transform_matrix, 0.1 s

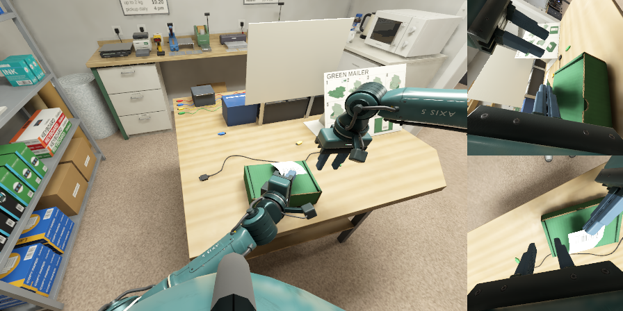R 501 -267 164, 10 1 -100, -7 100 1, 36. L 490 -168 132, 83 -54 -16, -21 -4 -98, 0. Base. Head 0 43. Camera 112 0 562, 73 0 -68, 0 -100 0
right matrix: -0.993 -0.072 0.097 0.501 -0.071 0.997 0.013 -0.267 -0.098 0.006 -0.995 0.164; gripper: 0.036
left matrix: -0.523 -0.208 0.826 0.490 -0.840 -0.036 -0.541 -0.168 0.142 -0.977 -0.156 0.132; gripper: 0.000
base: 0.000 0.000 0.000
head: 0.000 0.750

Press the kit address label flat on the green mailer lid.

right matrix: -0.990 -0.098 0.106 0.552 -0.097 0.995 0.016 -0.259 -0.107 0.006 -0.994 0.160
left matrix: -0.525 -0.209 0.825 0.487 -0.839 -0.036 -0.543 -0.167 0.143 -0.977 -0.157 0.113
